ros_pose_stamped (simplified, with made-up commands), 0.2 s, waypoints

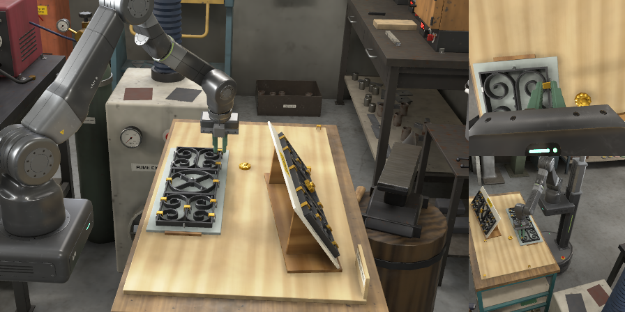R 482 432 53, 0 26 -97, 100 1 0, 15. Base. Camera 577 -1251 858, -3 90 -44, 100 4 3
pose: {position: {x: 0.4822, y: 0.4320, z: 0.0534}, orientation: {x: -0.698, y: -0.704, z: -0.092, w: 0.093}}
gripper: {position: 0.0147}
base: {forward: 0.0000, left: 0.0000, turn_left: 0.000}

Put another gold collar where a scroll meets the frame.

pose: {position: {x: 0.4822, y: 0.4317, z: 0.0464}, orientation: {x: -0.698, y: -0.704, z: -0.093, w: 0.093}}
gripper: {position: 0.0068}
base: {forward: 0.0007, left: 0.0001, turn_left: 0.000}
